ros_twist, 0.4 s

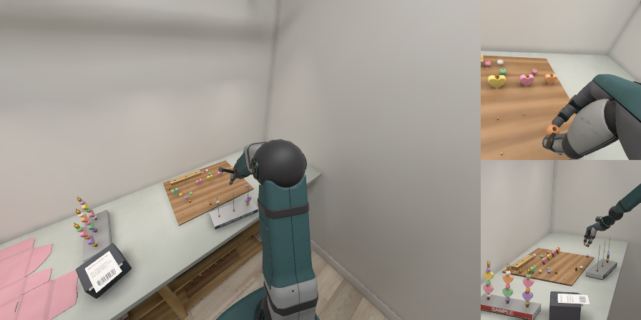R 626 -103 126, 22 27 -94, 79 -61 1, 5, tips 15 32 125, 16 60 126, 6 44 68. Base. Camera 20 135 717, 74 -35 -57, -43 -90 0

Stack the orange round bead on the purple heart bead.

twist: {linear: {x: -0.181, y: -0.077, z: 0.113}, angular: {x: 0.01, y: 0.00, z: -0.25}}
gripper: {position: 0.000}
thumb: {thumb_x: 0.000, thumb_y: 0.002, thumb_z: -0.002}
index: {index_x: -0.002, index_y: -0.003, index_z: -0.001}
middle: {middle_x: 0.000, middle_y: 0.000, middle_z: 0.000}
cmd_vel: {linear: {x: 0.000, y: 0.000}, angular: {z: 0.000}}
